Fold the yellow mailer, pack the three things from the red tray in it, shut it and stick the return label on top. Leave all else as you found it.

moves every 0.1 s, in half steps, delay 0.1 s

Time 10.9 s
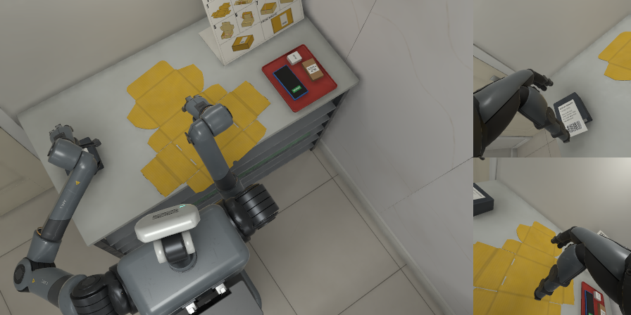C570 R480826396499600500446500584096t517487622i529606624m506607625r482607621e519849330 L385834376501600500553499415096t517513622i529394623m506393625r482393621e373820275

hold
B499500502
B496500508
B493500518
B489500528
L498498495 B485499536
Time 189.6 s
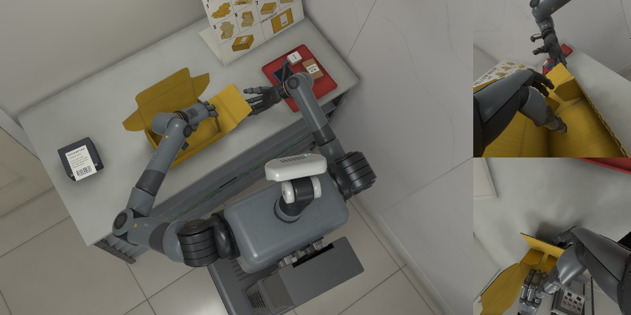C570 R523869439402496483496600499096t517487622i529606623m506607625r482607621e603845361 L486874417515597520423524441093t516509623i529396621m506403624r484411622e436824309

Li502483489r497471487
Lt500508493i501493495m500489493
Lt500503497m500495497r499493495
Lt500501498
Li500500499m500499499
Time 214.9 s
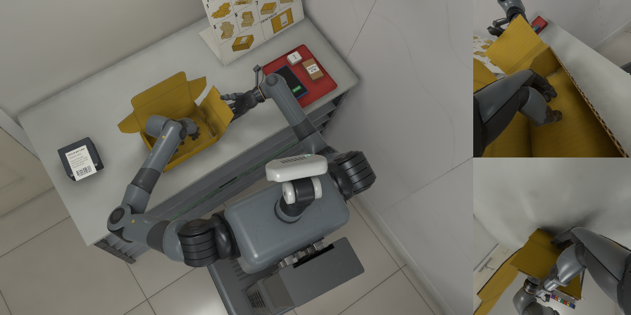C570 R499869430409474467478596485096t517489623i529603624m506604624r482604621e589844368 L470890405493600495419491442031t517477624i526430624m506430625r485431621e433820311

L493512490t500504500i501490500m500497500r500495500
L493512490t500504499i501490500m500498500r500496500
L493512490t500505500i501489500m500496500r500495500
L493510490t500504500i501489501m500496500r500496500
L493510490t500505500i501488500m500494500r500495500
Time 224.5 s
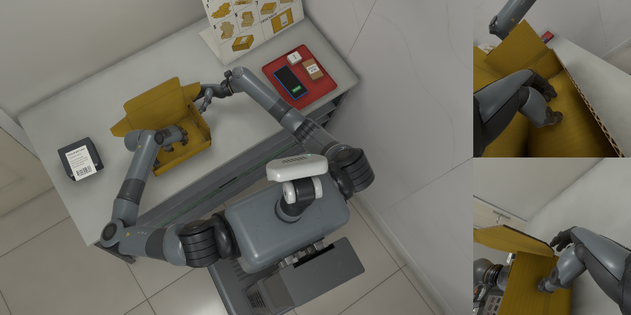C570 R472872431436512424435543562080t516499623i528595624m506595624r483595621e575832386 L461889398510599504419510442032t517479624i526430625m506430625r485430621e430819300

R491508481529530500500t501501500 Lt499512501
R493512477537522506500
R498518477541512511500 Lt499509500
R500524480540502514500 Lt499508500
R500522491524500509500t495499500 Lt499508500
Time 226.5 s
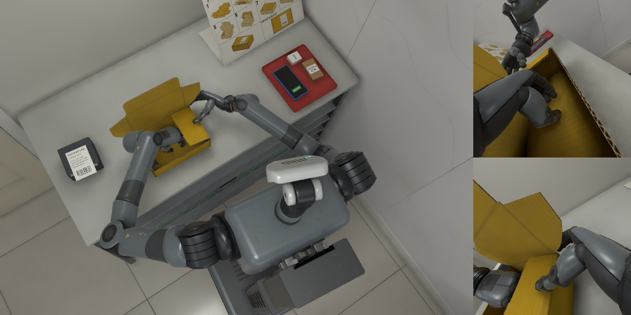C570 R471873427418527449451513586080t520499624i528595625m506595624r483595621e588843370 L459890397509599504419510442027t517475623i525431624m506432624r485430621e430819300

Rt481496496 L503522499t500498500
L498510495
R500526496 L489496490
L477470483t501502501i500499500m500498501r500498500
Rt484498498 L466440478t500509502i501494501m500493501r500495500
L479420479503500504500t500512501i501489500m500490500r499491500
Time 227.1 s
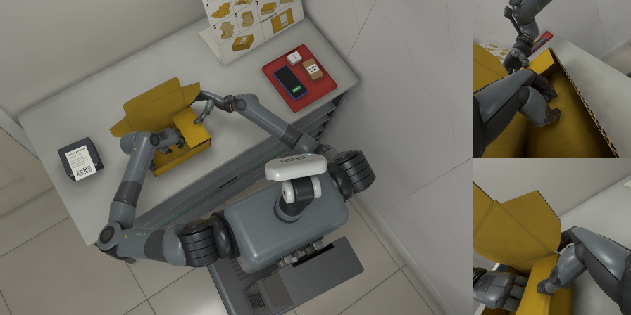C570 R471874427419528449451514586082t516496623i528595625m506595624r483595621e588843370 L457888395510599503419510442024t517473623i525432624m506432624r485430621e428817297

Rt487500498 L502414486501502507500t500511500i501490500m500490500r499492500e474454475
R503516495t488499498 L536420499503504512500t500507500m500494500e480460491
R502512496504498500500t489499498 L564436510506506520500
R502510496 L583458517507506523500
R502506496t491499498 L590474524507504523500
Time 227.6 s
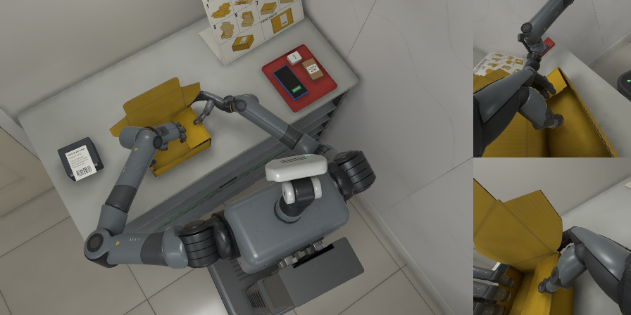C570 R471873426419528449450513586080t513498623i528595625m506595624r483595621e588843370 L461867393501600507417504444049t517486624i526421625m506420625r484420621e423808292

R504504497 L591492532506504516500
R504502497t494498499 L590508535504504511500
Rt496497499 L568536530
Rt498497500 L540566519501500503500t500497500i500501500m500501500r500501500
Rt499498500 L516568508503500499500t500495500r500503500
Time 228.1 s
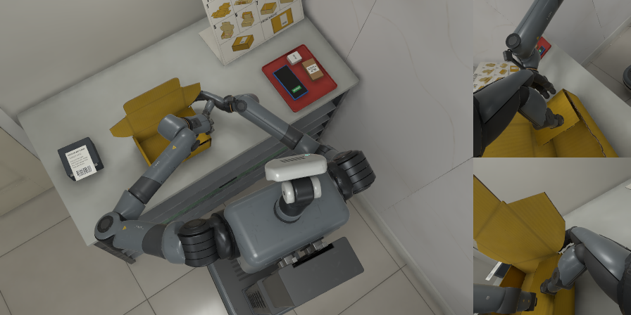C570 R471872426419528449450512586080t510499623i528595625m506595624r483595621e589843370 L483867401487599511415495447049t516486624i526421625m506420625r484420621e428815305

R500506500t500498500 L506550501504500495500t501491499i500504500m500502500r500505500
R500504500t501498500 L501538498506500492500t501491499
Rt502498500 L502536501507500490500t501490499i500504500m500502500r500504500
Rt503499500 L504532502505500489500t501493500r500501500
Rt503500500 L502526501504500491500t501495500i500503500m500503500r500501500
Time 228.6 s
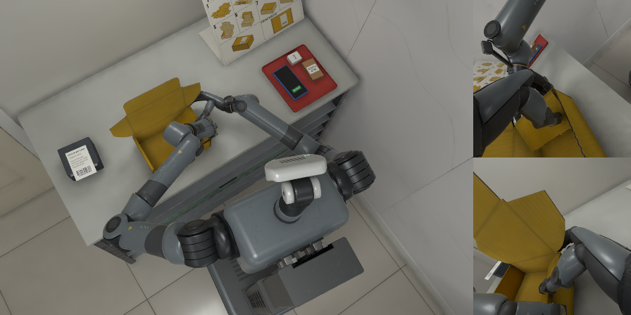C570 R471873426419529449450511586082t512497623i528595625m506595624r483595621e589843369 L485879402491599515415500447039t517479623i526425625m506422625r485425621e432820304

Rt503502500 L502520501506500492500t501497500i500503500m500503500r500501500
Rt503502500 L502518501506500492500t500497500i500503500m500503500
R500498500 L502518501505500489500t500496500i500503500m500503500
R500496500 L502518501505500489500r500501500
R500494500 L503516504502500496500t501496499i500503499m500503499
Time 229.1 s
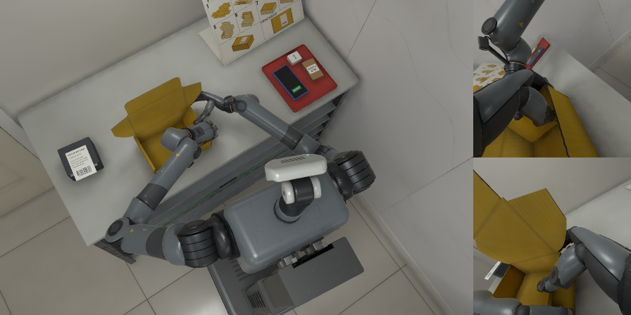C570 R471872426419529449450511586080t517499623i528595625m506595624r483595621e589843369 L486884402499598519416510447030t517474623i526429625m506426624r485426621e433822302

R500494500 L505510504498500504500t501496499i500503499r500501500
R500494500i500500499 L506504505496500509500t501496499m500503499r500501500
R500494500 L509504504493500510500t500496499i500502500m500502500r500501500
R500494500 L507502503493500510500t500495499i500503500r500501500
L504502502495500511500t500494499m500501500r500502500
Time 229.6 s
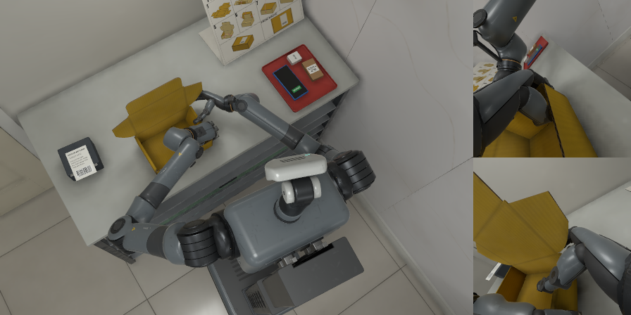C570 R471871426419529449450511586080t517499623i528594624m506595624r483595621e589843369 L488887403496598517415506447024t517471622i526431624m506430623r485428621e434824304

L504502502496500509500t501493499i500504499m500502500
L504502502494500508500t501492498i500505499
L504502502494500508500t501491498i500506499m500502500r500502500
L502502501494500508500t501489497m500502500
Ri500500501 L502502501t501488497i500507499m500503500r500502499
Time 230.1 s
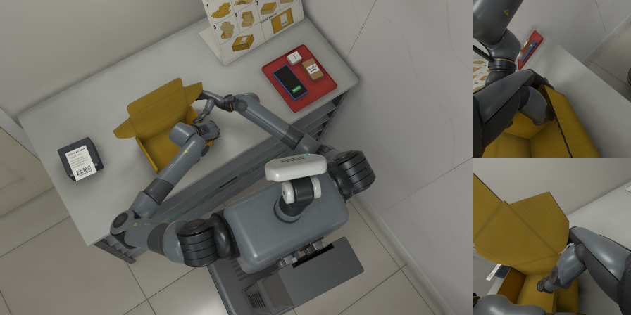C570 R471870426419529449450511586080t517499623i528595624m506595624r483595621e589843369 L488887404488599512415496447022t517471623i525432624m506432624r485430621e435824308

L500502500498500504500t501486496m500503499r500502499
L500502500t501485496i499508498m500503499
L500502500498500504500t501484495i499509498m500504499
Lt502483495
L502502501498502504500t502482495i499510498r500501500
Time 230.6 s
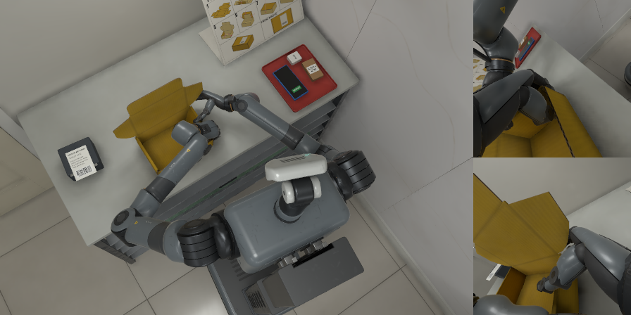C570 R471870426419529449450511586080t517499623i528595625m506595624r483595621e589843369 L488887404484598510416492447021t517470623i525433624m506433624r486432620e436824309

L502500501497502505500t502481494i499511497m500505499
L500500500496500505500t502479493i499512497
hold
L500502500499500502500t502477492i499513496m500506498r500501500
hold
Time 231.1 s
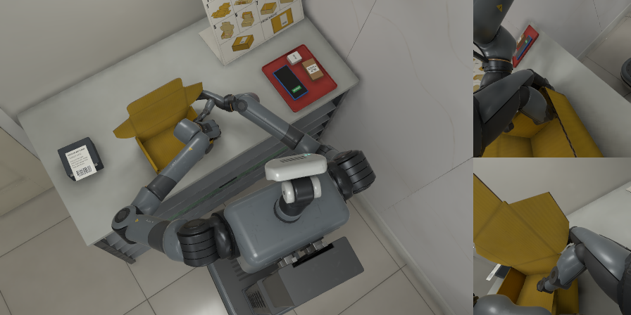C570 R471871426419529449450511586080t517499623i528595625m506595624r483595621e589843369 L489887404482598508416488447020t517469623i525433624m506433624r486433620e436823311

Lt502475491i499514496m500507498r500502500
Ri500499499
Lt503475490i499515496m500507498r500502500
Lt503476490i499516495m500508497r500502500
hold
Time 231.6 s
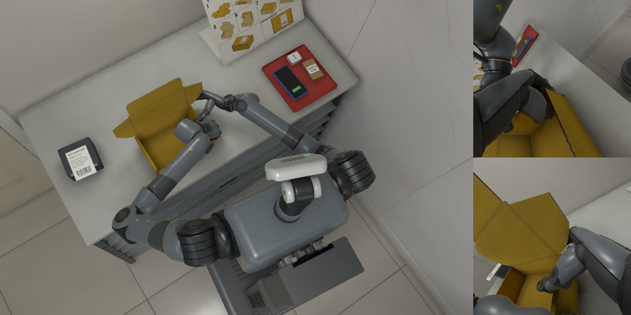C570 R471871426419529449450511586079t517499623i528594624m506595624r483595621e589843369 L489887404481598508416488447012t516464622i525436624m506435624r486435620e436823311

Ri500501500 Lt503484494i499512497r500502500
Lt502490497i499508498m500503500r500501500
hold
R504500497 L502496501t503488496i499509498m500504500r500501500
Lt503487495
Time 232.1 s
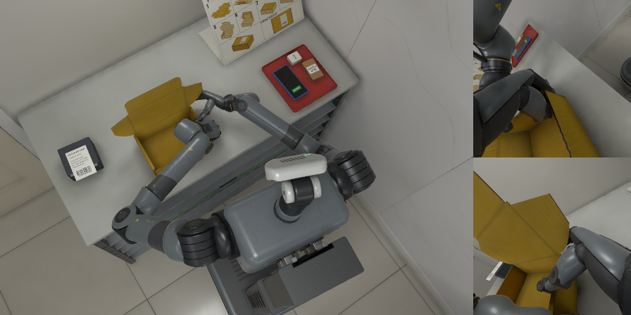C570 R471871426419529449450511586080t517499623i528595624m506595624r483595621e589843369 L489887404481598508416488447005t516461622i525439623m506439623r486437620e436823311

R503500499i500500501 Lt503486495i499509497m500505498
hold
hold
R500506500
R500512500
R500514500 L498500499502500496500
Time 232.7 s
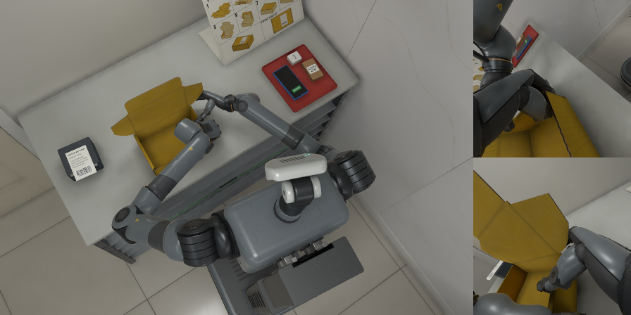C570 R472871426419529449450511586080t517499623i528595625m506595624r483595621e589843369 L489886404481598508416488448005t516461622i525440624m506440623r486438620e436823311

R500512500 L498498499504500495500
R500512500 L498498499505500494500
R501512498 L498498499506500492500
R501514498t498500500 L498498499506500492500
R501514498 L498498499506500492500
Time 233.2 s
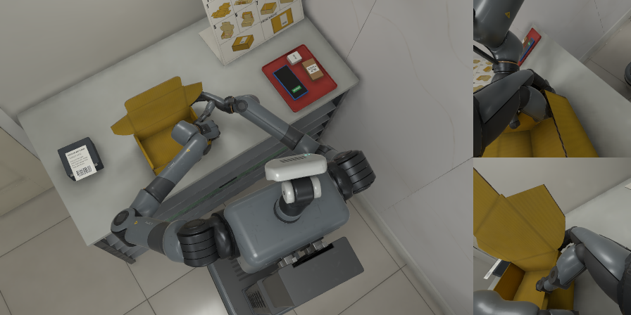C570 R472874426419529449450511586080t519498623i528595625m506595624r483595621e589843369 L488886404486598511415494447005t516461622i525440624m506439623r486438620e436824309

R500516500t495501500 L500498500504500491500
R501516498t494501500 L500496500503500493500
R501514498t492502500
Rt491503500 L500494500503500499500t502489496i500507498r500501500
Rt490504500 Lt501496499i500502500m500501500
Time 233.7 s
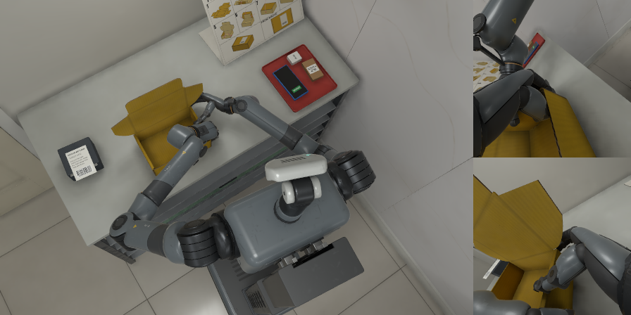C570 R472876426419529449450512586083t523496623i528595625m506595624r483595621e588843370 L488887403492599514415501447005t516461622i525440624m506439624r486438620e435824306

Rt489505500 Lt500501500i500499500m500499500r500499500
Rt487505500 Lt500501500i500499500m500499500r500498500
Rt486506500 Lt500501500i500498500m500498500
Rt486506500 Li500499500r500499500
Rt486506500 Lm500499500r500501500
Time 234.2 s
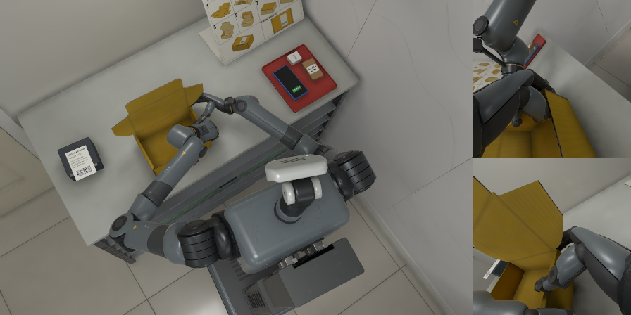C570 R472875426419529448450513586081t521497623i528595625m506595624r483595621e588843370 L488886403492598516415502447009t516464623i525439624m506438624r486436620e435824306

Rt486506500 L499502502i500501500m500501500
Lt500500499
Rt486507499 Li500502500
L499500502
Lt501500500
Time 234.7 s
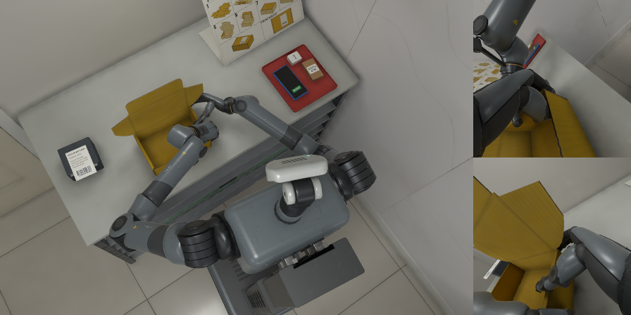C570 R471875426419529448450513586081t518497624i528595625m506595624r483595621e588843370 L489886403492599515415502447009t516464622i525439624m506438624r486437620e435824306

Rt486507499
Li500501499
hold
hold
Lt500499500
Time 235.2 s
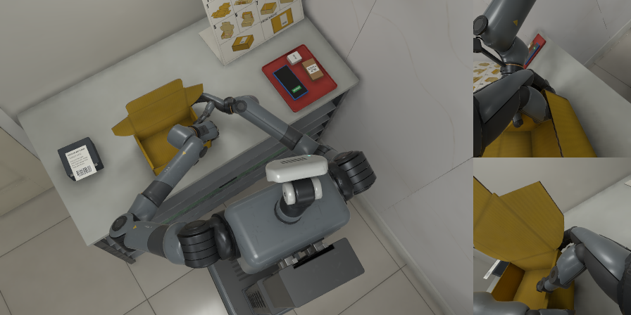C570 R471875426419529448450513586081t517498624i528595625m506595624r483595621e588843370 L489886403492599515415502447009t516464622i525439624m506438624r486437620e435824306

Rt486507499
R504520502
R504524502t486508499
R504526502 Lt501499500
R504526500
R504526500
hold
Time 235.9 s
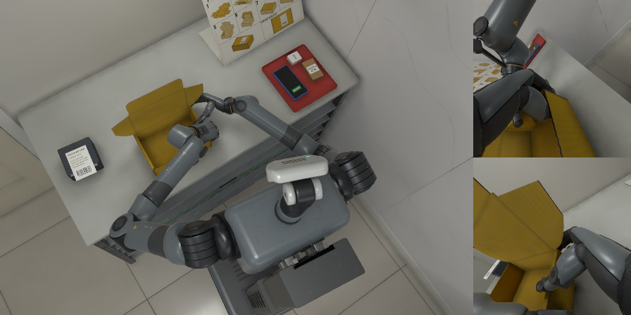C570 R471875426419528448450513586081t518498623i528595625m506595624r483595621e587843370 L489886403492599515415502447008t516463622i525439624m506438624r486437620e435824306

hold
R503518499e507502499 Lt501502500i500500499m500499500r500499500
R503512499 L498500504t501508501i500496500m500496500r500496500
R502506501t485509499 Lt501511501i501494500m500495500r500495500
R504502502 L497498501t501512501i501494501
R504500500 Lt501510501
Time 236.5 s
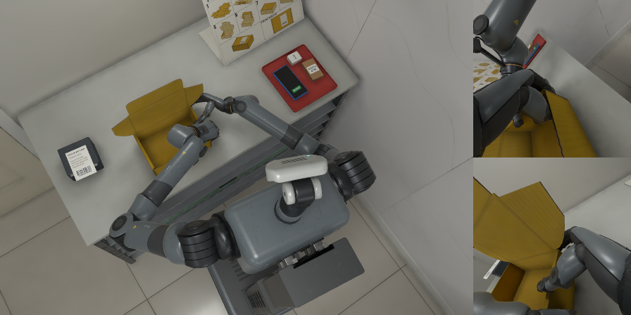C570 R471874426419529448450513586080t515499623i528595625m506595624r483595621e589843371 L489885403492599515415502447017t517469623i525436623m506435624r486434620e435824306

R504496502t491507500 L499500502i500499501
R503494504t493505500 Lr500500501
R503492504t495504500 L499500502
Rt497503500 Lt500499500
Rt498502500
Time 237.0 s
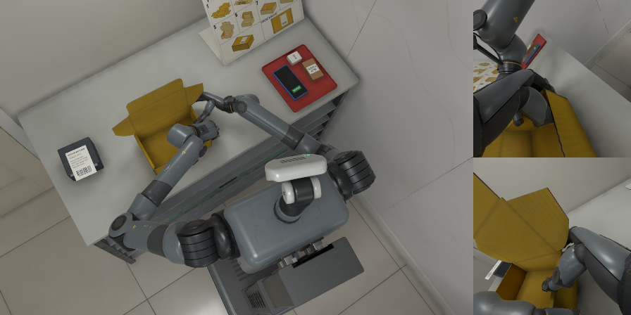C570 R471872426419529449450512586076t507503623i528595625m506595624r483595621e590843370 L488885404492599515415502447029t517479624i525433625m506433624r486432621e434823306

R502500501t503500500i500500499 Lt500498500
Rt505499500 Lt500498500
Rt506498500 Lt500497500
Rt506496500
Rt505496500 Lt500498500
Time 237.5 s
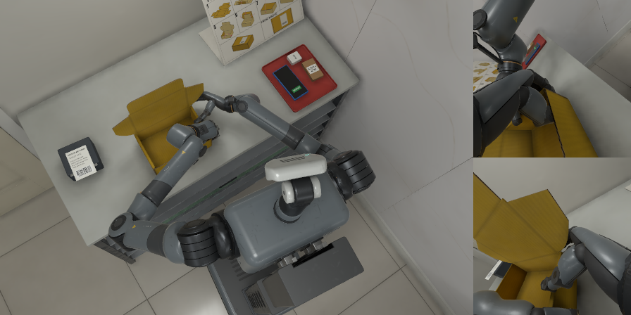C570 R472872426419529449450511586076t512503624i528594624m506595624r483595621e590843370 L488885404492599515415502447027t517476624i525433625m506433624r486432621e434823306

L501502498t500498500
hold
hold
hold
R510500520490500493500 L503470504
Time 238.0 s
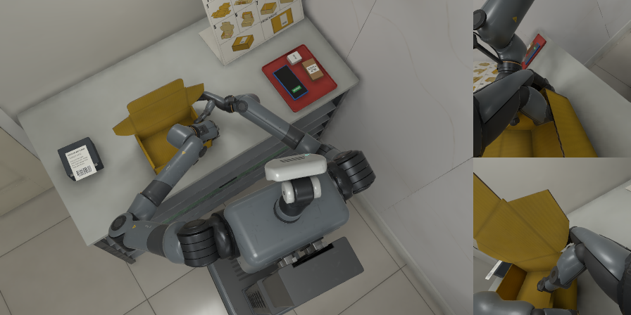C570 R472872426419529449450511586079t516499624i528595624m506595624r483595621e590843370 L488885403492599515415502447024t517474624i525433625m506433624r486432621e434823305

R524500542483500490500 L506436507
R551500552488500492500 L503408508
R570500553 L494400499498500499500t500503500i500497500m500497501r500497500
R582502552 L469416477497504496500t500509500i501491500m500491501r499492500
R584500542501500498500 L442440455498508495500t500514500i501486500m500486500r499486500
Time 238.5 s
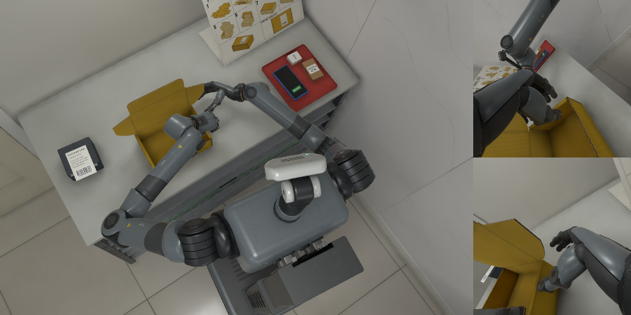C570 R484872437421529446451521584079t516499624i528595624m506595624r483595621e593840375 L488865404493599515415502447027t517475624i525431625m506431625r485431621e430818307

R581492502514500484500 L419462442497510492500t500517500i502484500m500485500r499485500
R574480460527500471500 L409474440498510490500t500518500i502483500m500483500r498483500
R571474438532500464500 L406480441498510490500t500519500i502483500m500482500r499484500
R564472439532502464500t500503500i500497500m500497500r500498500 L404480446495510491500t500515500i501486501m500482500r498483499
R543474456530502463500t500504501i500496501m500499501r500497500 L399480457495510491500t500511499
